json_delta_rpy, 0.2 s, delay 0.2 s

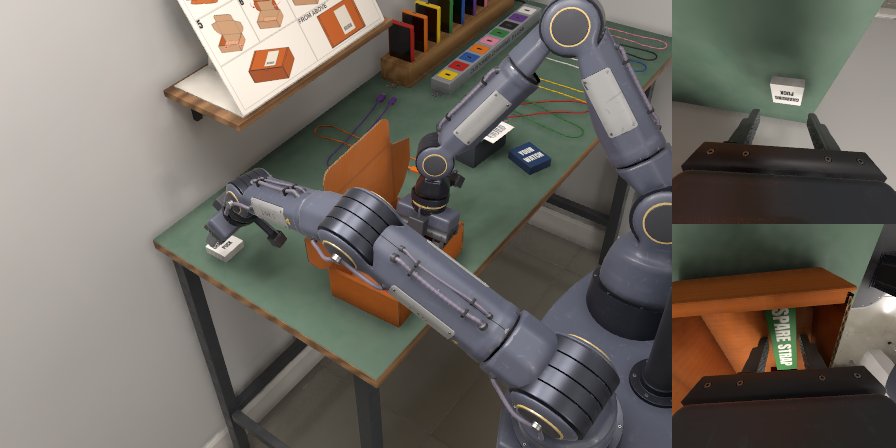R 439 -55 23, 0 24 -97, -100 -1 0, 44. L 783 114 75, 60 -14 -78, 9 99 -11, 68. Base. Camera -90 802 1054, 48 -56 -68, -80 -59 -8

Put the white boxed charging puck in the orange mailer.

{"right": {"position": {"x": -0.3, "y": 0.0, "z": -0.5}}, "left": {"position": {"x": 8.1, "y": -1.0, "z": -16.0}}}
